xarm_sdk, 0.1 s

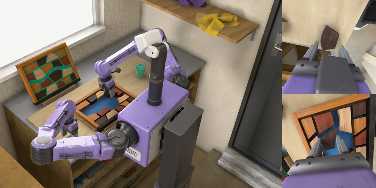R 482 -204 78, -4 -22 -98, -99 16 0, 46. L 419 190 69, 0 0 -100, -100 4 0, 69. Base. Camera -550 1019 1457, 42 -63 -65, -81 -59 5
right.set_servo_cartesian([481.9, -204.0, 77.9, 179.8, -12.8, -99.0])
right.set_gripper_position(414)
left.set_servo_cartesian([419.3, 190.1, 68.7, 179.9, 0.0, -92.1])
left.set_gripper_position(628)
base.move(0.0, 0.0, 0.0)

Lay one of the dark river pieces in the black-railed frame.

right.set_servo_cartesian([481.8, -202.6, 55.7, 179.9, -12.7, -100.3])
right.set_gripper_position(389)
left.set_servo_cartesian([421.6, 189.9, 50.6, 180.0, 0.0, -92.7])
base.move(-0.1, 0.0, 0.0)
